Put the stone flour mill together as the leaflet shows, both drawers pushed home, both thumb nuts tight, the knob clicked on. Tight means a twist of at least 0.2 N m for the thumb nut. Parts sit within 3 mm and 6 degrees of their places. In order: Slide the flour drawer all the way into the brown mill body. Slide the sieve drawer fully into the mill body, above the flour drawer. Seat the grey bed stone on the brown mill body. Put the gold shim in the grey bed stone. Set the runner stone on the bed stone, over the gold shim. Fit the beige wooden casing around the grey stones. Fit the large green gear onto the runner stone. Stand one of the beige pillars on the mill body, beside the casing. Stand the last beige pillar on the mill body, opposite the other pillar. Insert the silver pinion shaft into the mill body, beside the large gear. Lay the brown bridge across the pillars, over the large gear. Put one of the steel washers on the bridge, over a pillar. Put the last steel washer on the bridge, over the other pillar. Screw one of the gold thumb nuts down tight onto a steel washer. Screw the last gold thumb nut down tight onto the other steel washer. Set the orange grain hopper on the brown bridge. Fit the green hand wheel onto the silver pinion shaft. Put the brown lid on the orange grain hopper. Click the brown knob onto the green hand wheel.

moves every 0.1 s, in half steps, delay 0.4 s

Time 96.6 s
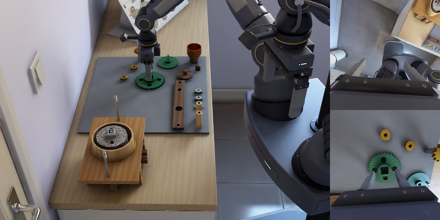C540 R476753607500600500505500600058e534641600 L553643432500600500475500597110e625614419

R503498497
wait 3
R502512499
R502528499
R502532499e488524511
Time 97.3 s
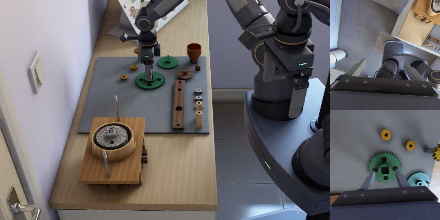C540 R476753607500600500505500600058e534641599 L553643432500600500475500597110e625614419

R501524498500500500500
R502512499
hold
hold
R502498499500500500460
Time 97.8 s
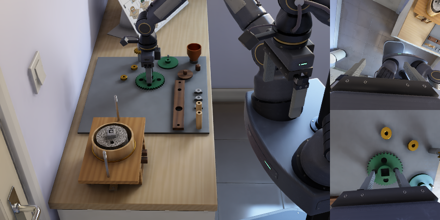C540 R476757607500600500505500600058e532644600 L553643432500600500475500597110e625614419

R502498499500500500460
R502498499500500500460
hold
R502498501500500500460
R501498498500500500490
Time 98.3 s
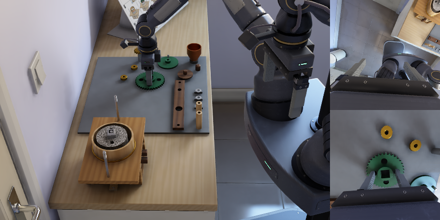C540 R477759607500600500505500600058e531645601 L553643432500600500475500597110e624614419

R501496498500500500490
R500490500500500500490
R501478498
R499452489
R497428474
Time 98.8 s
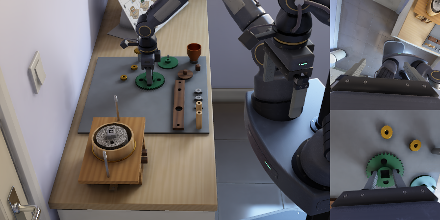C540 R477759607500600500505500600043e531645601 L553643432500600500475500597110e624614419

R493410454
R488406434
R484410420500498500500
R483418411
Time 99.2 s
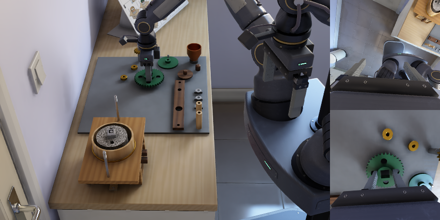C540 R476753605500600500505500600043e533642600 L553643432500600500475500597110e624614419

R482426407
R481430404500498500500
R481436403e497484474
R480438400
